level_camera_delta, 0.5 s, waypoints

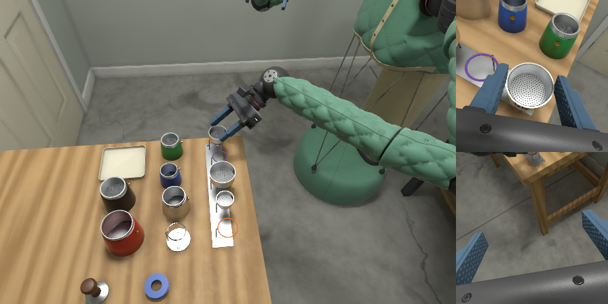R 136 479 994, -24 61 -75, -96 -3 28, 110. L -9 665 597, -74 57 -35, -43 0 90, 54. Camera 757, 2 79 61, 100 -3 0

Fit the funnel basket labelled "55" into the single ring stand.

R500500500500500500500 L482442444500489500496
